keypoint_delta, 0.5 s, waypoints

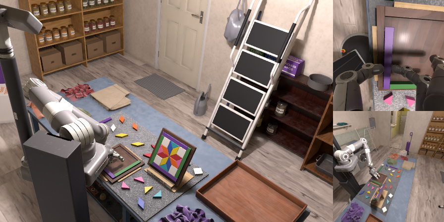R -287 1383 1383, 5 100 4, 72 -6 70, 19, tips 0 -23 158, 30 111 167, 0 19 161, -30 111 166. Base. Camera 1435, 3 57 82, 100 -6 0

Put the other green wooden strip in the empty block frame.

R381478621492501493509500508t500495500i500513491m500507500r500513491 B500500500
